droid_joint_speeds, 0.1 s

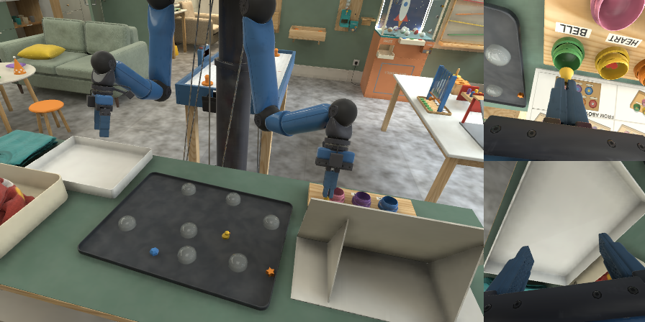R joints -10 5 125 0 -112 35, 478 -145 134, 31 5 -95, 39 90 18, 94. L joints 69 10 111 20 -102 -42, 310 614 110, 41 15 -90, -34 94 0, 4. Torso joints 665. Base. Camera 994 745 625, -71 -44 -55, -55 84 4

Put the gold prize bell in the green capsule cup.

[0.01, 0.00, 0.00, 0.00, 0.00, 0.00, 0.00, 0.00, -0.04, -0.06, -0.01, 0.10, -0.03, 1.00, 0.000, 0.000, 0.000, 0.00]
